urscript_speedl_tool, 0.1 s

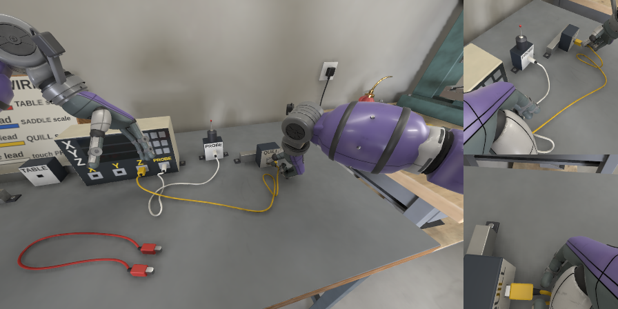R 140 351 417, -52 77 37, 83 56 1, 9, tips 17 29 106, 18 62 107, 6 43 73, -10 40 66. L -222 205 280, 27 79 -55, -41 -42 -81, 96, tips 15 12 123, 21 -106 124, 4 -106 125, -13 -107 122. Base. Camera 379, 0 58 82, 100 0 0

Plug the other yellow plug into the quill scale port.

speedl(in_tool([0.000, 0.000, 0.000, 0.00, 0.00, 0.00]), a=5) # right
rq_move(237) # right
set_thumb([-0.003, -0.050, 0.021]) # right
set_index([-0.017, 0.071, 0.031]) # right
set_middle([0.002, 0.004, 0.019]) # right
set_ring([0.000, 0.000, 0.013]) # right
speedl(in_tool([0.000, 0.000, 0.000, 0.00, 0.00, 0.00]), a=5) # left
rq_move(0) # left
set_thumb([0.000, 0.000, 0.000]) # left
set_index([0.000, 0.000, 0.000]) # left
set_middle([0.000, 0.000, 0.000]) # left
set_ring([0.000, 0.000, 0.000]) # left
set_base([0.000, 0.000, 0.00])
